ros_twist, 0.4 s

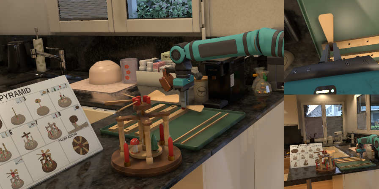R 715 -205 953, 0 0 -100, 14 99 0, 11. Camera 111 1480 1469, 42 -87 -25, -91 -41 -8

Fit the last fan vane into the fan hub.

twist: {linear: {x: 0.001, y: 0.000, z: 0.074}, angular: {x: 0.00, y: 0.00, z: 0.00}}
gripper: {position: 0.009}
